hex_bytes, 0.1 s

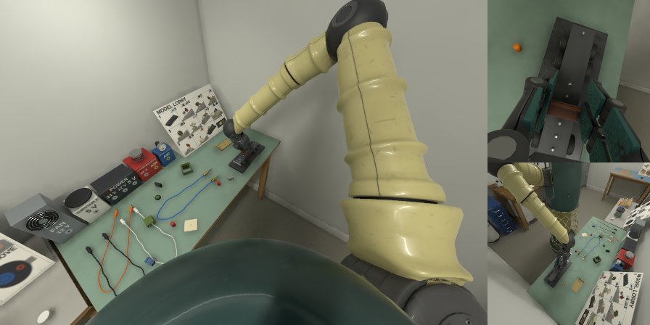R 15 641 674, 28 88 39, 82 -1 -57, 37. Base. Camera 1488, 0 75 66, 100 0 0

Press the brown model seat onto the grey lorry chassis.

7FE802814800800800C13800800800
